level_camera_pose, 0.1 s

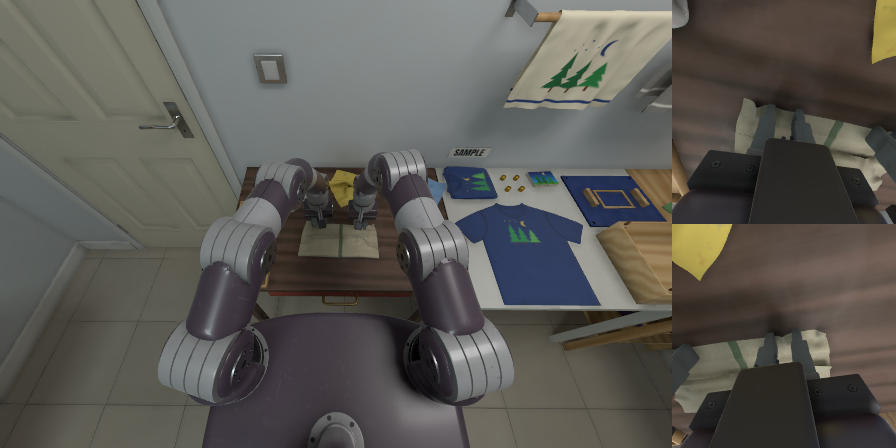R 89 823 521, 0 100 0, 100 0 -2, 22. L -59 823 529, 0 100 1, 100 0 -1, 24. Base. Head 0 57. Camera 1616, 0 84 54, 100 0 0
R522706380500600500600500498022 L485706382500600501600500499024 B500500500 E500500

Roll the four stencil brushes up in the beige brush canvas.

R522707380501600500600499498019 L485707382500600500600500499020
